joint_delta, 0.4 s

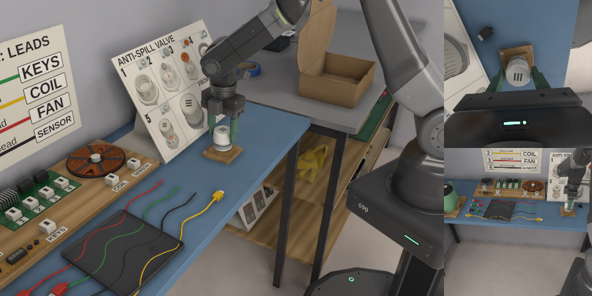R joints 53 45 86 0 49 -72, 315 -445 63, 0 0 -100, -33 95 0, 58. Torso joints 442. Camera 894 355 644, -49 -68 -54, -82 58 1

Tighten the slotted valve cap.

R499501500500500289500
